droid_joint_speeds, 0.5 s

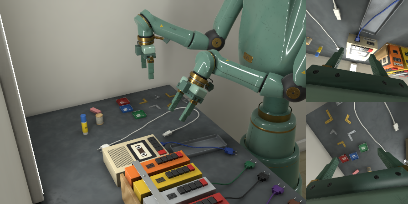R joints 25 -6 12 93 105 153 103, 448 -271 975, 0 0 -100, 0 100 0, 110. L joints 8 -4 -42 97 4 -98 81, 416 27 930, 57 10 -82, -17 99 0, 70. Torso joints 484. Base. Camera 757 1024 1548, -22 -85 -48, -96 26 -3

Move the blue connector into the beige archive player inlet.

done
